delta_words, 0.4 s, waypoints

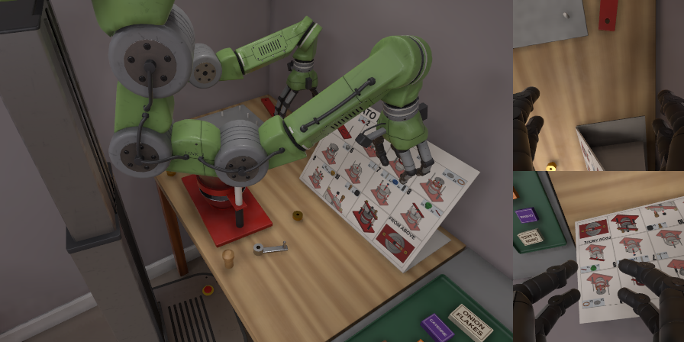R 300 491 588, 29 95 11, -36 0 93, 44, tips 19 -30 146, 18 30 146, -18 30 146, -18 -30 146. L 138 635 1036, 0 100 0, 93 0 36, 126, tips 19 73 147, 18 -73 147, -18 -73 147, -18 73 147. Base. Camera 794, 0 65 76, 100 0 0

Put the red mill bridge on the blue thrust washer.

R right 0t500499500i500500500m500500500r500499500 L left 7 down 6 away 12 close 11t500489500i500508500m500508500r500492500 B500500500
